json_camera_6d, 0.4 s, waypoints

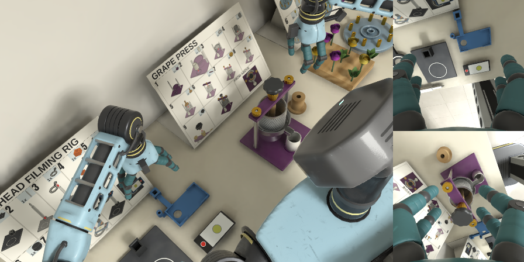R 288 -196 946, 12 56 82, 28 77 -57, 54, tips 19 -35 131, 19 35 131, -19 35 131, -19 -35 131. L -119 110 870, 13 56 82, 85 -49 20, 112, tips 19 66 131, 19 -66 131, -19 -66 131, -19 66 131. Base. Camera 1014, -13 -55 -82
{"right": {"position": [0.288, -0.196, 0.946], "rotation": [0.952, -0.297, 0.066, 0.281, 0.774, -0.568], "gripper": 0.054, "thumb": [0.019, -0.035, 0.131], "index": [0.019, 0.035, 0.131], "middle": [-0.019, 0.035, 0.131], "ring": [-0.019, -0.035, 0.131]}, "left": {"position": [-0.119, 0.110, 0.870], "rotation": [-0.510, -0.672, 0.537, 0.850, -0.490, 0.195], "gripper": 0.112, "thumb": [0.019, 0.066, 0.131], "index": [0.019, -0.066, 0.131], "middle": [-0.019, -0.066, 0.131], "ring": [-0.019, 0.066, 0.131]}, "base": [0.000, 0.000, 0.000]}

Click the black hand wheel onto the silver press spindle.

{"right": {"position": [0.319, -0.210, 0.945], "rotation": [0.952, -0.301, 0.058, 0.279, 0.774, -0.569], "gripper": 0.054, "thumb": [0.019, -0.036, 0.131], "index": [0.019, 0.035, 0.131], "middle": [-0.019, 0.035, 0.131], "ring": [-0.019, -0.035, 0.131]}, "left": {"position": [-0.119, 0.110, 0.871], "rotation": [-0.510, -0.672, 0.537, 0.850, -0.489, 0.196], "gripper": 0.112, "thumb": [0.019, 0.066, 0.131], "index": [0.019, -0.066, 0.131], "middle": [-0.019, -0.066, 0.131], "ring": [-0.019, 0.066, 0.131]}, "base": [0.000, 0.000, 0.000]}
